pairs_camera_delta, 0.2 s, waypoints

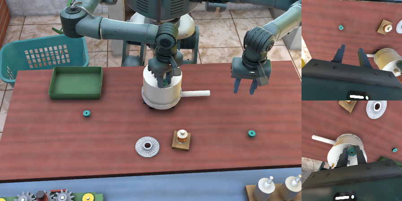R 47 -64 1178, -1 63 78, -83 43 -36, 25. L 302 -36 1091, 0 63 78, -99 -9 7, 41. Base. Camera 1053, 1 -62 -78

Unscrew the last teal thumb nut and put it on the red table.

R: position x=+0 y=-2 z=+1 rotation rx=+0.2 ry=+18.7 rz=+23.1 grip=+8 | L: position x=+0 y=+0 z=+0 | base forward=+0 left=+0 turn_left=+0.0
